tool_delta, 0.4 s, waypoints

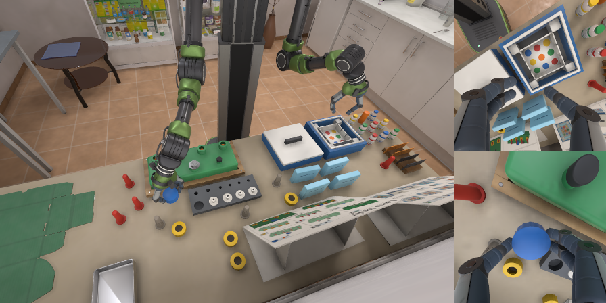R -192 747 386, 0 100 0, 66 0 75, 50, tips 0 -33 145, 12 33 146, -12 34 147. L 531 597 734, 0 100 0, 96 0 -28, 44, tips 0 31 145, 12 -30 147, -12 -30 147. Base. Camera 814, 3 78 63, 100 -4 0

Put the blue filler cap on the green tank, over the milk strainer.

R514585432499500475485t500515497i500487498m500486498 L500500500500500500501t500500500i500500500m500500500 B500500500
